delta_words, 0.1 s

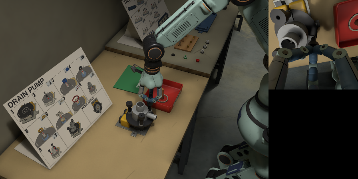R 71 849 923, 0 100 0, 93 0 36, 0, tips 0 -8 144, 6 3 144, -6 4 144. Base. Camera 976, 0 65 76, 100 -1 0

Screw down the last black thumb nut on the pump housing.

R up 7 cw 1t500502499i494497497m506497497 B500500500
